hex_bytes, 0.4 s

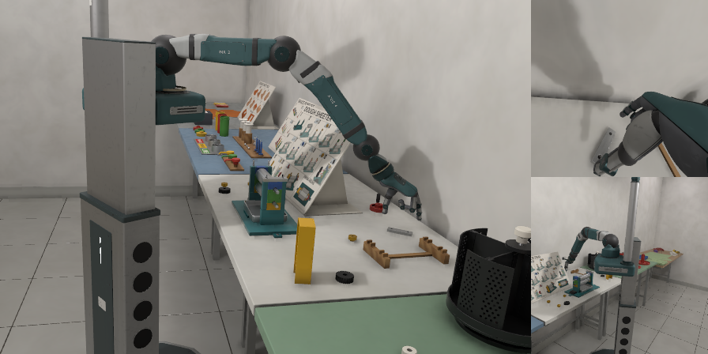R 441 475 1423, 11 97 21, 90 -1 -43, 60, tips 15 -4 125, 15 98 126, 6 43 74. Base. Camera 1389, 2 26 96, 100 -6 0

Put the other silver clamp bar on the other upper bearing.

7E0808877800800800609800800800800800800800800800800800800
